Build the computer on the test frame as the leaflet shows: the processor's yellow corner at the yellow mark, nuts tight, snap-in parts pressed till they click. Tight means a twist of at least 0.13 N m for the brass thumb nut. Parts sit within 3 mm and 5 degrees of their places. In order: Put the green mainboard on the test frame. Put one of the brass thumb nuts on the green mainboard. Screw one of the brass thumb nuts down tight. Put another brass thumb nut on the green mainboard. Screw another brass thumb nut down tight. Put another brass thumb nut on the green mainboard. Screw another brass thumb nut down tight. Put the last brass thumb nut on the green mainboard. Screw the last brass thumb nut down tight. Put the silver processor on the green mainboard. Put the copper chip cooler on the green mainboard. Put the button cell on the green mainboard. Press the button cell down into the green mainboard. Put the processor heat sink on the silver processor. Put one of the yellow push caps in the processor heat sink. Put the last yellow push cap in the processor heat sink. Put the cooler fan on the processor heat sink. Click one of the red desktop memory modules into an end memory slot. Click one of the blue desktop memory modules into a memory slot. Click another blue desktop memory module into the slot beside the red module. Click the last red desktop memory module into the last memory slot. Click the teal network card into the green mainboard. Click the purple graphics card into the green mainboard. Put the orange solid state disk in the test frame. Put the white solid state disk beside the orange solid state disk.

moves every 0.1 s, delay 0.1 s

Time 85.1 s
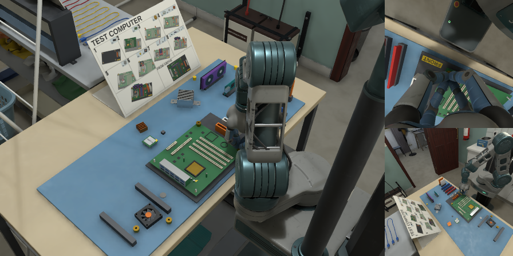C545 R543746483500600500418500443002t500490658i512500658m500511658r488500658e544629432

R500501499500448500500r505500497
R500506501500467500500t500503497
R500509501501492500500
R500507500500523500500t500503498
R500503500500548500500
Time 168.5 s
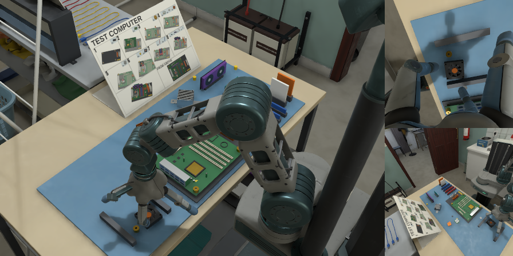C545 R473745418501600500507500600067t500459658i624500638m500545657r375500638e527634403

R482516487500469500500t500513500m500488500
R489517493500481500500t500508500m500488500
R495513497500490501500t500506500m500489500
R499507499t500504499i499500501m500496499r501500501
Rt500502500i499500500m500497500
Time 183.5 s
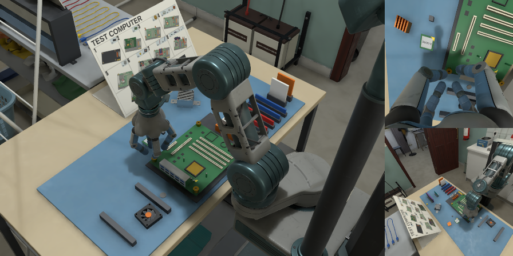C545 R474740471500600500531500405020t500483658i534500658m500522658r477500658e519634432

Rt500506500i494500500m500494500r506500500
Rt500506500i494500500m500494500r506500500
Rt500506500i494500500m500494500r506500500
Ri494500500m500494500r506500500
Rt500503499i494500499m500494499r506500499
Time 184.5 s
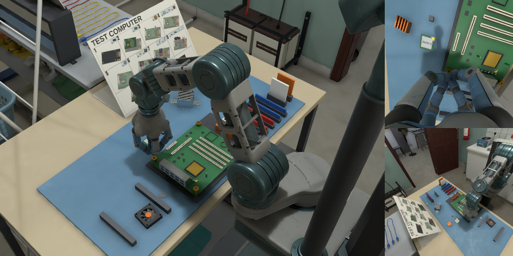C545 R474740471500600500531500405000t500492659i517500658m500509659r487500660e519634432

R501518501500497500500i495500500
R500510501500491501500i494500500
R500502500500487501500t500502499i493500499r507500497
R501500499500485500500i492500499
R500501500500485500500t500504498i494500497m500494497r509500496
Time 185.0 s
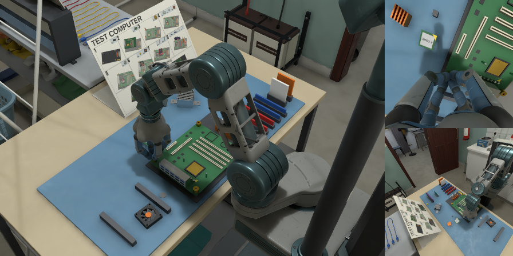C545 R474746471500600500544500410000t500492659i514500660m500509659r487500661e517636435

R500501500500485500500t500505497i493500496m500492496r510500495
R500503500500489500500
R500507500i492500496m500492496r511500495
R500508500500512500500i492500496m500492496r511500495
R501505500500537500500e499505498
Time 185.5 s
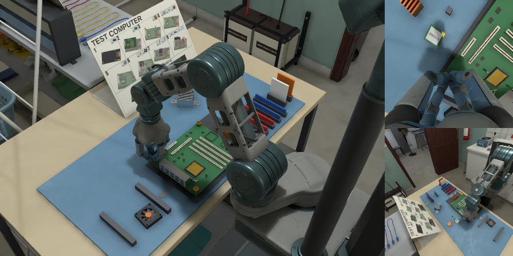C545 R474747471500600500558500419000t500492658i513500659m500509659r488500660e516636435

R500505500500555500500t500508496i489500494m500489494r514500493
R500505500500561500500
R500505500500561499500t500509496i488500494m500487494r516500492
R500505500500561499500t500509495i487500493m500486493r517500491
R500505500500562499500t500511495i486500492m500485492r519500490
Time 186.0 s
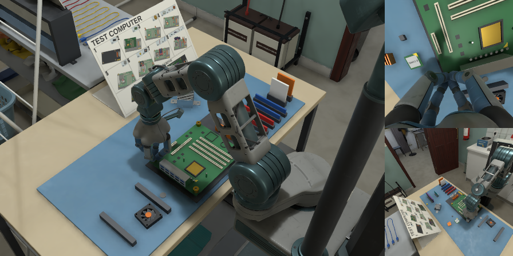C545 R474748472500600500464500407000t500492658i513500659m500509659r488500660e516637435

R501505500500562500500t500511494i484500491m500484491r520500489e500505498
R500505500500562500500t500512494i483500491m500482490r521500489e500505498
R500505499499561500500t500513493i482500490m500481489r522500488e499503501
R500505500499561500500i481500490m500480489r523500487e499502501
R500505499499562499500t500514492i480500489m500479488r525500486e499505499
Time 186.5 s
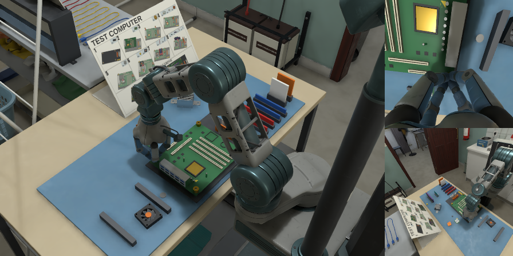C545 R474748472499600500400500492000t500492658i512500658m500508659r488500660e516638434

R500505499500562499500t500515492i479500488m500478487r526500485
R500505500500561500500t500516491i478500487m500477486r527500484
R500505500500561500500t500517490i477500486m500476485r528500483
R500505500499562500500i476500485m500475484r529500482
R500505500499562500500t500518489i475500484m500474483r530500481
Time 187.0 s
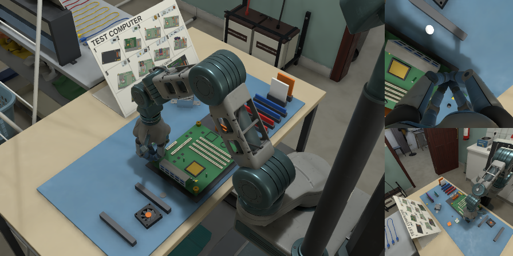C545 R474748472500600500450500586000t500492659i512500658m500508659r489500660e516639433

R500505500500561500500t500519488i474500483m500473482r531500480
R500505500500561500500t500520488i473500482m500472481r532500479
R500505500500562500500t500520487i472500481m500471480r533500478e500505499
R500505500500562500500t500521487i471500480m500469479r534500477e500504499
R500505500500562500500t500522486i470500479m500469478r535500476e499505500
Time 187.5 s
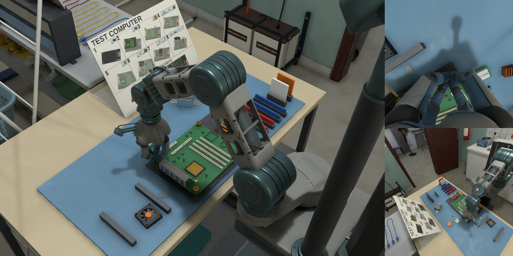C545 R474748471500600500556500583000t500492658i511500658m500508659r489500660e517639433

R500505500500561500500t500522485i469500478m500467476r536500474
R500505500500561500500t500523484i468500477
R500505500500562500500t500524484i467500476m500466474r538500472
R500505501500562500500i466500475m500465473r538500471
R500505500500548500500t500525483i466500474m500464472r539500470
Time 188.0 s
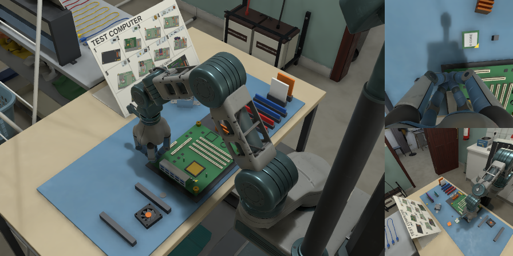C545 R474748471500600500599500486000t500492658i511500658m500508659r489500660e517640432

R500505500500524500500t500526482i465500473m500463471r540500469
R500505500500507500500t500527482i464500472m500462470r541500468
Rt500527481i463500471m500461469r542500467
Rt500528480i462500470m500460468r543500466
R500502500i462500469m500460467r543500465
R500496500t500529479i461500468m500459465r544500463
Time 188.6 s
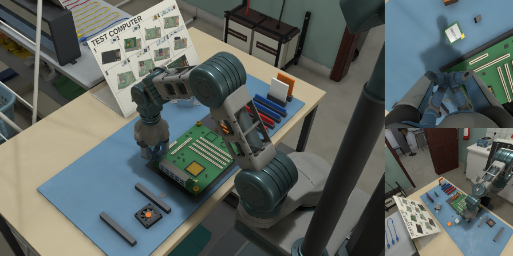C545 R474748471500600500589500455000t500492658i511500658m500508659r490500660e517640432

R501493500500487500500t500530478i460500467m500458464r545500462
R501493500500464500500i459500466m500457463r545500461e503498497
R501494501500447500500t500531477i459500465m500456462r546500460e502499498
R500499500500441500500t500530477i458500463m500457461r546500459e500499500
R499501500500440500500
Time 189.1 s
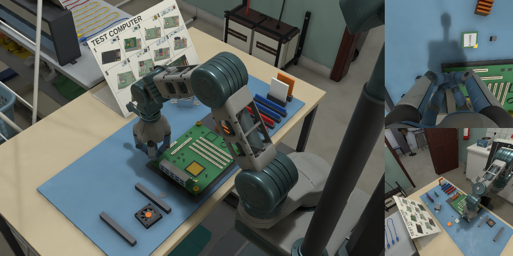C545 R474746472500600500599500510000t500493658i511500658m500507658r490500660e518639431

R500501500500439500500i458500464
R500501500499439500500e500500501
R500501501499440500500
R500500500500440500500t500528479i461500467m500460465r544500463
R501500500500440500500t500522485i468500476m500467474r537500472
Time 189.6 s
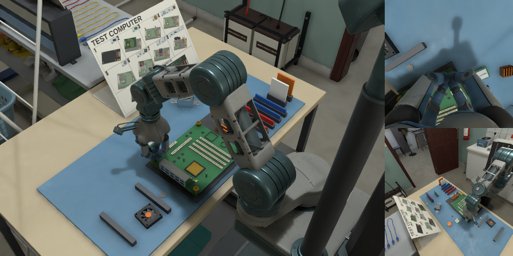C545 R474746472500600500534500594000t500493658i511500658m500507658r490500660e517639432

R500500500500440500500t500516489i476500483m500475482r529500480
R500500500500440500500t500510493i485500490m500483489r520500487e500502499
R500500500500440500500t500504497i494500496m500493495r510500494
R501500499500440500500t500503498i496500497m500495496r508500495
R500501501500440500500t500503498i496500497
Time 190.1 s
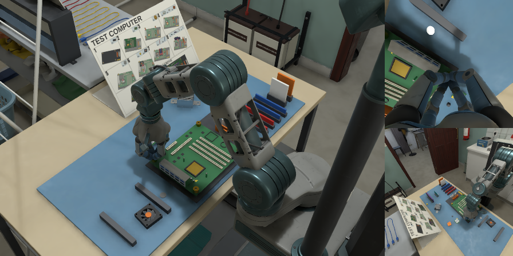C545 R474746471500600500431500572000t500492657i513500658m500509658r488500660e517638432

R500501501500440500500r508500496
R500500500500440500500m500494497r508500496
R500500500500439500500t500503498
R500500500500439500500i495500498m500495497e499501501
R500500500500440500500
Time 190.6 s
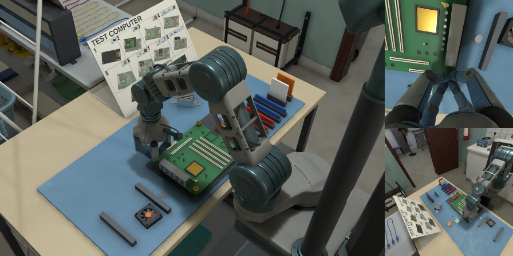C545 R474746472500600500405499470000t500491657i513500657m500509658r488500659e517637434

R500500499500440500500
R500501500501440500500
R500501500501440500500
R500500500500440500500t500503498e500500500
R500500501500440500500r507500496
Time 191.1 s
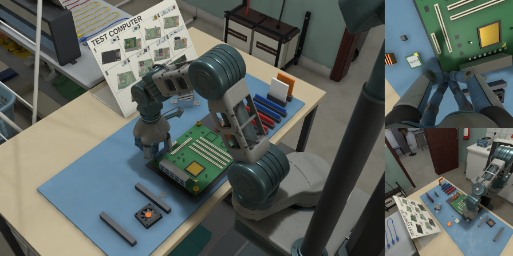C545 R474746471500600500485500401000t500491657i513500657m500509657r488500659e517636434

R501500500500440500500
R500503500500453500500
R500508500500477500500
R500509500500507500500
R500505500500537500500
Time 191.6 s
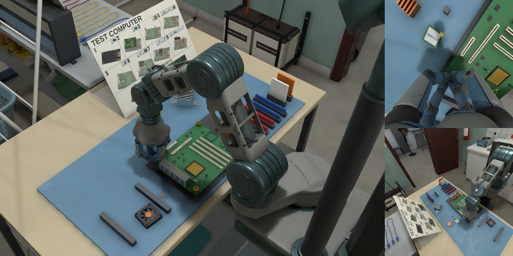C545 R474748472500600500556500417000t500491657i513500657m500509657r487500659e516636435

R500505500500555500500t500507497i490500495m500490495r513500494
R500505500500561500500t500508496i488500494m500488494r515500492e500505497
R500505500500562499500t500509496i487500494m500486494r517500492e499506497
R500505500500562499500t500511496i486500493m500484493r518500491e498504499
R500505500500562500500t500512495i484500492m500483492r520500490e499503499
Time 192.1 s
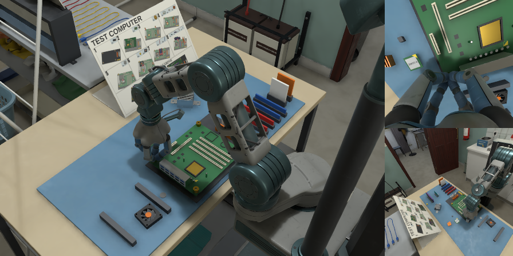C545 R474748472500600500461500408000t500491657i512500657m500509657r488500659e516637434

R500505500500562500500t500513494i483500491m500482490r521500489e499504499
R500506500499562500500t500514493i482500490m500480489r523500488
R500506500499562499500t500514492i480500489m500479488r524500486
R500506500499562499500t500515492i479500488m500478487r525500485
R500506500500562500500t500516491i478500487m500477486r526500484
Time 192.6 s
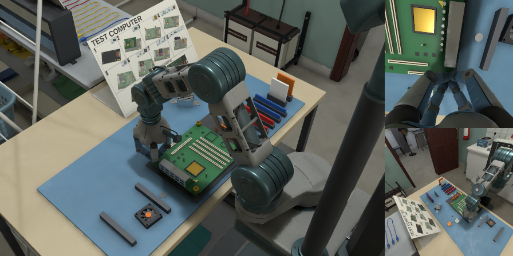C545 R474748472500600500400500495000t500492658i512500658m500508658r489500660e516638434

R500506500500562500500t500517490i477500486m500475485r528500483
R500506500499562500500t500518490i476500485m500474484r529500482e500505500
R500506500499562500500t500519489i475500484m500473483r530500481e500507499
R500506500500562500500t500520489i474500484m500472482r531500480
R500506500500562500500t500520488i473500483m500471481r532500479
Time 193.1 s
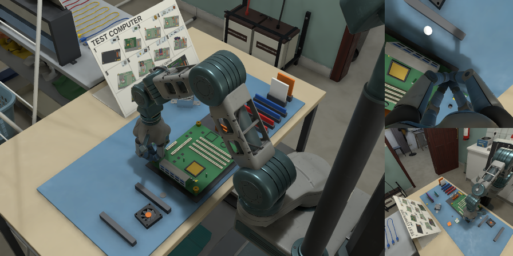C545 R474748472500600500453500588000t500492658i511500658m500508658r489500660e517639433

R500506500500562500500t500521487i472500482m500470480r533500478
R500507500499562500500t500522486i471500480m500469478r534500476
R500507500499561500500i470500479m500468477r535500476
R500507500500561500500t500523485i469500478m500467476r536500474
R500507500500562500500t500524484i468500477m500466475r537500473
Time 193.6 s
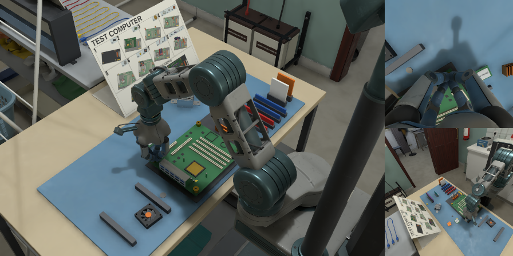C545 R474748471500600500558500581000t500492658i511500658m500508658r489500660e516639433

R500507500500562500500t500525484i467500476m500465474r538500472e499506500
R500507500499562500500t500525483i466500475m500464473r538500471e500506500
R500507500500562500500t500526483i466500474m500463472r539500470e499505500
R500507500500562500500t500527482i465500473m500462471r540500469e498504501
R500507500500549500500t500527481i464500472m500461469r541500468
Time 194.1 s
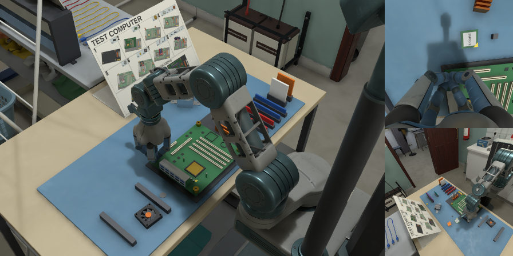C545 R474748471500600500599500483000t500492658i511500658m500508658r490500660e517640432

R500507500500525500500t500528481i463500471r542500467
Rt500529480i462500470m500460467r543500465
Rt500529479i462500469m500459466r543500464
Rt500530479i461500468m500458465r544500463
R500503500t500531478i460500467m500457464r545500462
R500497500t500531477i459500465m500457462r546500460
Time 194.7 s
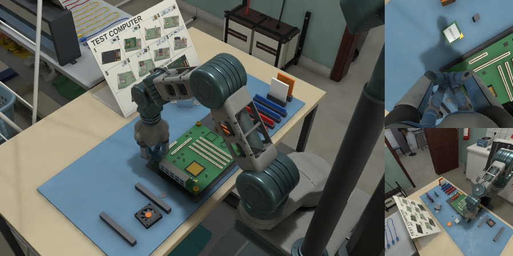C545 R474748471500600500588500452000t500492658i510500658m500508658r490500659e517640432

R500494500500487500500t500532476i459500464m500456461
R500494500500463500500r546500459
R500494500500446500500
R501495500500441500500
R501498500500440500500t500530477e501499499
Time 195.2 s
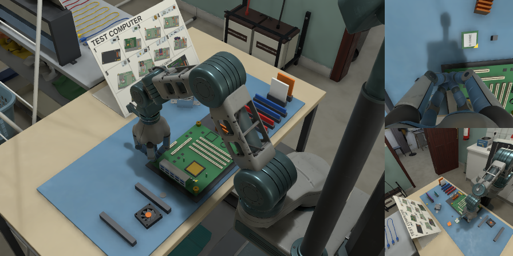C545 R474746472500600500600500507000t500493658i510500658m500507658r490500659e517639432

R500501500499439500500
R500501500499439500500
R500501501500440500500
R500501500500440500500e500502499
R500500500500439500500
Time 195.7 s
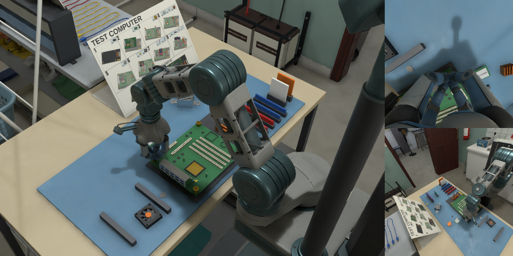C545 R474747472500600500537500593000t500493658i510500658m500507658r490500659e517639432

R501500500500439500500t500525482i464500472m500463470r540500468
R500500500500440500500t500520487i472500480m500470478r533500476
R500501500499440500500t500514491i480500487m500479485r524500484
R500501500499439500500t500508495i489500493m500488492r515500491
R501500501500439500500t500503497i497500497m500495496r508500495
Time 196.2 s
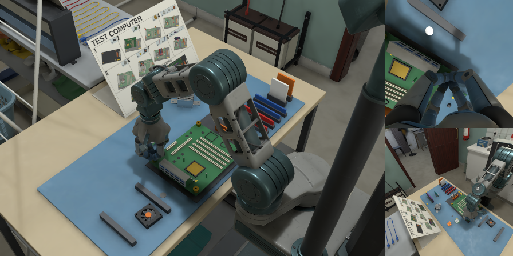C545 R474747471500600500432500574000t500492658i511500658m500508658r489500660e517638433

R500500500500440500500t500503498m500495497e500500499
R500500500500440500500r508500496
R500500500500439500500
R500500500500439500500
R500501500500440500500
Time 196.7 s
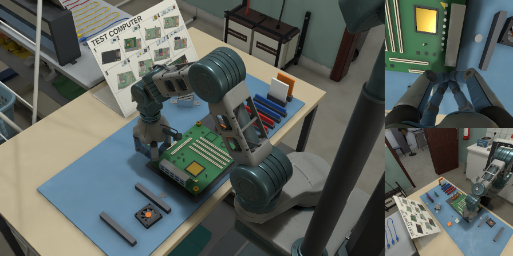C545 R474747472500600500404500471000t500491658i513500657m500509658r488500660e517637433

R500500500500440500500e500500500
R500500500500440500500
R500500499500439500500t500503498r508500496
R500500500500439500500m500495497
R500500501500440501500
